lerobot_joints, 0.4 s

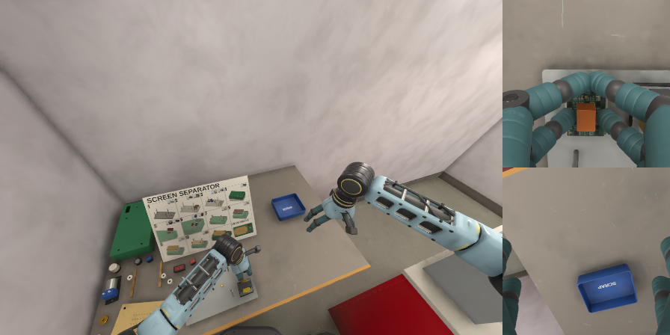R joints 45 61 -55 116 70 -94 -43, 418 -260 267, 0 0 -100, 0 100 0, 112, tips 19 -66 131, 19 66 131, -19 66 131, -19 -66 131. L joints 1 6 -36 89 13 -77 53, 358 27 35, 6 -20 -98, -95 -31 0, 0, tips 19 8 128, 19 -4 126, -19 -16 132, -19 17 131. Torso joints 936. Base. Head 0 43. Camera 136 -2 791, 73 0 -68, 0 -100 0
{"right_j1.pos": 45.5, "right_j2.pos": 61.0, "right_j3.pos": -54.9, "right_j4.pos": 115.6, "right_j5.pos": 69.6, "right_j6.pos": -93.7, "right_j7.pos": -42.6, "right_grip.pos": 100, "right_thumb_x.pos": 18.6, "right_thumb_y.pos": -65.9, "right_thumb_z.pos": 131.1, "right_index_x.pos": 18.6, "right_index_y.pos": 65.8, "right_index_z.pos": 131.2, "right_middle_x.pos": -18.6, "right_middle_y.pos": 65.8, "right_middle_z.pos": 131.2, "right_ring_x.pos": -18.6, "right_ring_y.pos": -65.8, "right_ring_z.pos": 131.2, "left_j1.pos": 1.2, "left_j2.pos": 5.8, "left_j3.pos": -36.5, "left_j4.pos": 88.6, "left_j5.pos": 12.7, "left_j6.pos": -76.7, "left_j7.pos": 52.8, "left_grip.pos": 0, "left_thumb_x.pos": 18.7, "left_thumb_y.pos": 7.7, "left_thumb_z.pos": 127.5, "left_index_x.pos": 18.6, "left_index_y.pos": -4.0, "left_index_z.pos": 126.4, "left_middle_x.pos": -18.6, "left_middle_y.pos": -16.2, "left_middle_z.pos": 131.6, "left_ring_x.pos": -18.6, "left_ring_y.pos": 16.7, "left_ring_z.pos": 131.3, "t1.pos": 936.0, "forward.pos": 0.0, "left.pos": 0.0, "turn_left.pos": 0.0, "pan.pos": 0.0, "tilt.pos": 43.0}

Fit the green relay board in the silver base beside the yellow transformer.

{"right_j1.pos": 45.5, "right_j2.pos": 60.9, "right_j3.pos": -54.9, "right_j4.pos": 115.7, "right_j5.pos": 69.5, "right_j6.pos": -93.7, "right_j7.pos": -42.5, "right_grip.pos": 100, "right_thumb_x.pos": 18.6, "right_thumb_y.pos": -65.8, "right_thumb_z.pos": 131.2, "right_index_x.pos": 18.6, "right_index_y.pos": 65.7, "right_index_z.pos": 131.2, "right_middle_x.pos": -18.6, "right_middle_y.pos": 65.7, "right_middle_z.pos": 131.2, "right_ring_x.pos": -18.6, "right_ring_y.pos": -65.7, "right_ring_z.pos": 131.2, "left_j1.pos": 1.1, "left_j2.pos": 5.9, "left_j3.pos": -36.4, "left_j4.pos": 88.2, "left_j5.pos": 12.7, "left_j6.pos": -76.2, "left_j7.pos": 52.7, "left_grip.pos": 0, "left_thumb_x.pos": 18.8, "left_thumb_y.pos": 2.4, "left_thumb_z.pos": 124.9, "left_index_x.pos": 18.6, "left_index_y.pos": 4.1, "left_index_z.pos": 122.3, "left_middle_x.pos": -18.6, "left_middle_y.pos": 6.6, "left_middle_z.pos": 120.7, "left_ring_x.pos": -18.6, "left_ring_y.pos": -6.1, "left_ring_z.pos": 120.4, "t1.pos": 936.0, "forward.pos": -0.2, "left.pos": 0.0, "turn_left.pos": 0.0, "pan.pos": 0.0, "tilt.pos": 43.0}
